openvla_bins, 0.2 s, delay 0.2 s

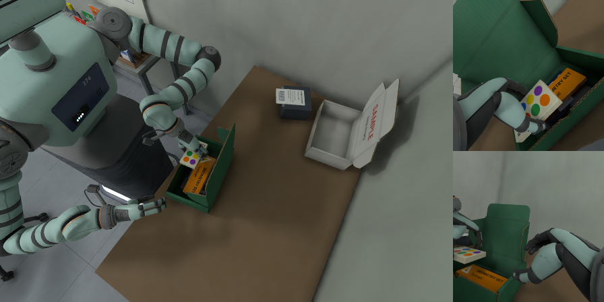R -204 141 654, 60 -23 76, 79 7 -60, 41, tips 13 13 104, 18 66 105, 4 66 106. L -114 9 762, -1 42 91, -92 -36 16, 53, tips 13 -9 105, 17 -74 106, 3 -74 106. Base. Camera 1574, 1 -43 -90

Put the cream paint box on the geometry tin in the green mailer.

128 128 128 128 128 128 131 128 128 128 128 128 128 128 128 128 127 130 127 128 128 128 119 128 128 128 128 128 128 128 128 128 128 128 128
